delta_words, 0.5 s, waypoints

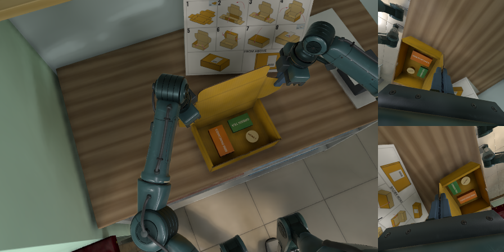R 274 785 421, -17 98 -3, 7 -2 -100, 2. L -8 777 308, 14 99 9, -62 1 78, 2. Base. Camera 1793, 0 94 33, 100 0 0

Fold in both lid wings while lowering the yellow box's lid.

R left 8 near 29 tipaway 1 cw 42 close 2 L right 26 down 7 near 15 tipaway 1 ccw 42 tipleft 1 close 1 B500500500
